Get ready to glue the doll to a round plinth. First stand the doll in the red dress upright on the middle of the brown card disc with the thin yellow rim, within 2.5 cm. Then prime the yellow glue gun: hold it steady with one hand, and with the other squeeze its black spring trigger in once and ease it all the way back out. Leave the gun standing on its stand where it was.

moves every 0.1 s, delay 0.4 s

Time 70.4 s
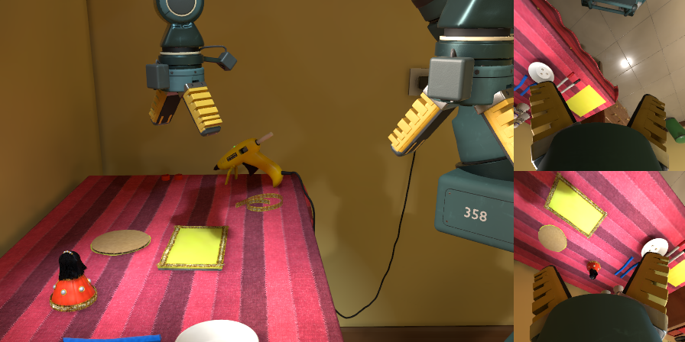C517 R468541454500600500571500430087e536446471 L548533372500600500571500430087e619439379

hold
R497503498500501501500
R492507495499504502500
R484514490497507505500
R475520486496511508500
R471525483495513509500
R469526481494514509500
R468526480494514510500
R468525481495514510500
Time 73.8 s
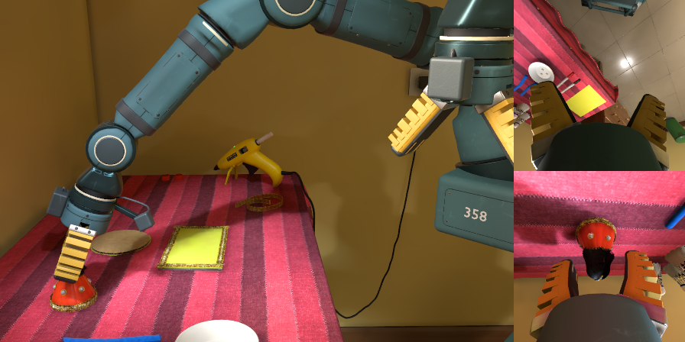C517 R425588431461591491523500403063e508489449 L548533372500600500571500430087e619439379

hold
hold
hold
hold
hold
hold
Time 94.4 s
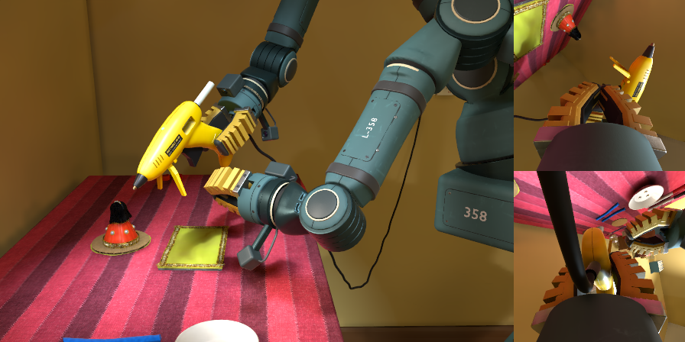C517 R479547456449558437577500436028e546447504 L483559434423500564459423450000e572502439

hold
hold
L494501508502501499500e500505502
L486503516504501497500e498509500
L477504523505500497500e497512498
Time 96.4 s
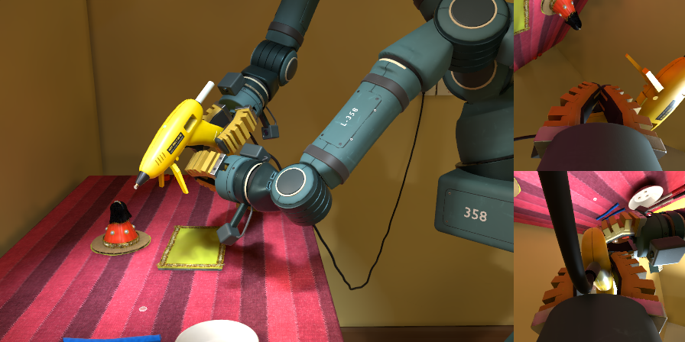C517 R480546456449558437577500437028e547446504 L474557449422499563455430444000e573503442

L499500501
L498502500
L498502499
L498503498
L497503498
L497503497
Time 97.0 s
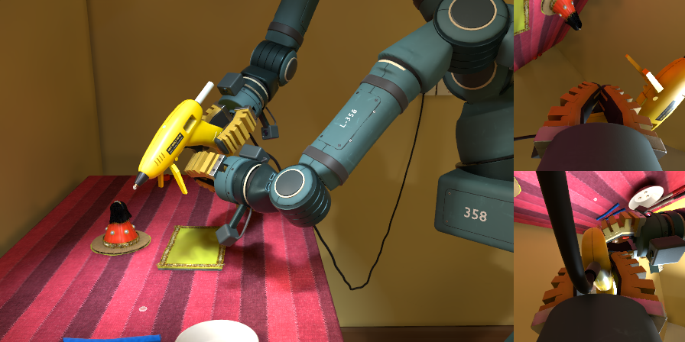C517 R479546456449558437577500437028e547446504 L474557449423499563455430445000e573504442

L497503497
L497503497
L497504497
L497504497
L497503497
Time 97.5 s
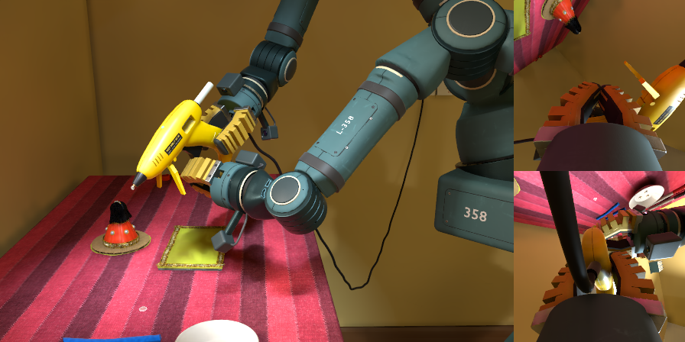C517 R479546456449558437577500437028e546447504 L473559447423499564456429445000e572506440

hold
hold
hold
L498502498
L496503496
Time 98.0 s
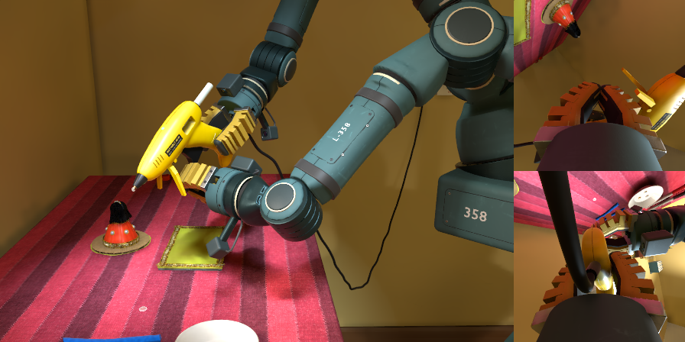C517 R479546456449558437578500437028e546447504 L471561446423499564456429445000e571508438

L496503494
L496503494
L496503495
L496503495
hold
hold
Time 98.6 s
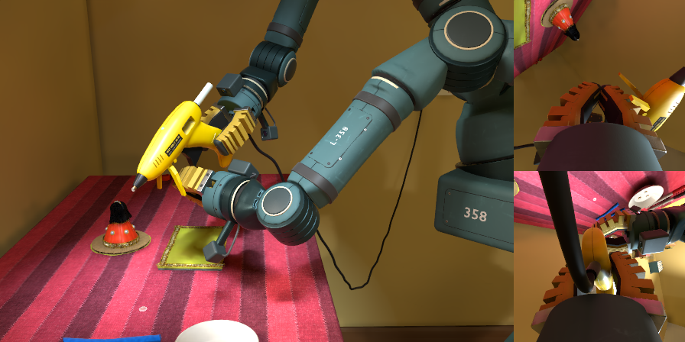C517 R479546456449558437578500437028e546447504 L470562444423499564456429445000e570510436

hold
L507500496
L516500491500500500510
L527499482500500500506e504487508
R501499501 L535498474500499500519
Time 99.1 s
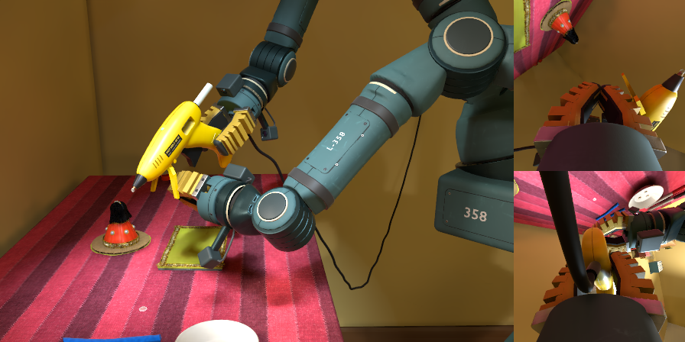C517 R479546455449558437578500437028e546447504 L468563443423499564456429445000e569512434

R502500506499502501500 L538495470500497500500
R503501514499505501500 L538490469501495500540
R506503527499509501500 L539486468501493500529e507474504
R508504538500512501500 L538485469500492500540e508475505
R510505547500515501500 L538485469500491500540e507477502
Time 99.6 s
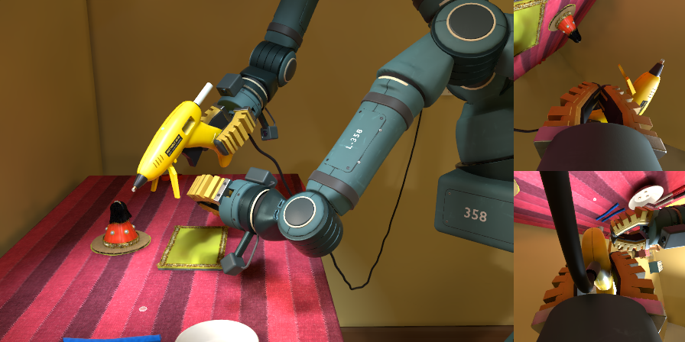C517 R479546456449558437578500437028e546447504 L479562436422500563456429445000e570506437

R511506552500516501500 L537485469500491501535e507477500
R512506553500517501500 L534486472500492501500e506481498
R511506554500517502500 L529487476500493500506e505485498
R512506555500518502500 L522490481500495500500
R512507554500517501500 L514494488500497500500
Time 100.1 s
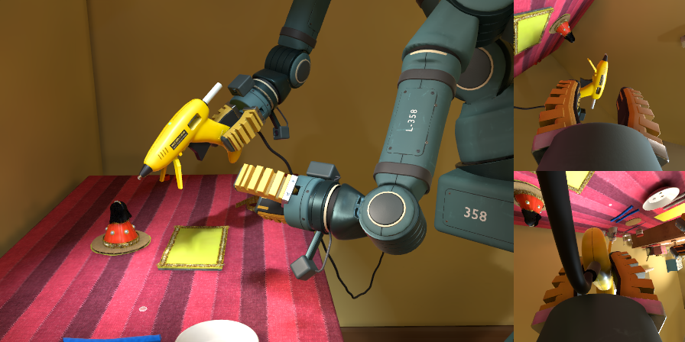C517 R482548471438557447565500424028e550445505 L499556419415500552463429439062e574493438

R511507553500517501500 L506498495
R511506553500517501500
R512506555499518502500
R511506554499518502500
R511506554500517501500
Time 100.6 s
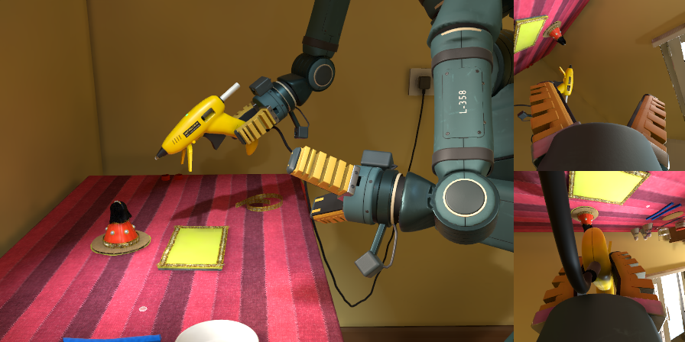C517 R489552500423556468539501408028e554445509 L512550408409500542471429436087e576485438

R511506553500517501500
R512506554500518501500e504509516
R512507554500518502500
R512511552500517502500
R512517551500517501500
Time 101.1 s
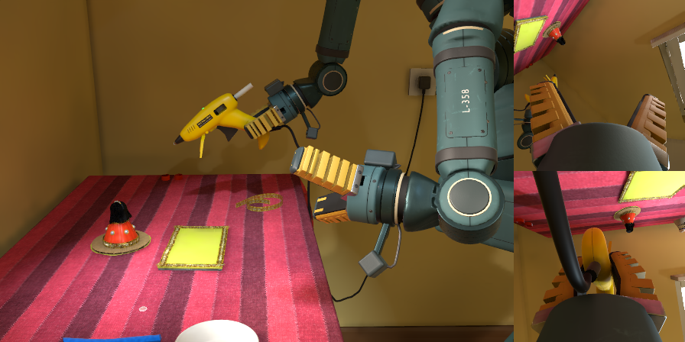C517 R494555528416554493508501400028e555448515 L513550408409500542471429436087e576485437

R510526547500517501500
R509533541500516501500
R507540531500513501500
R505542522500510501500
R503539513501507501500
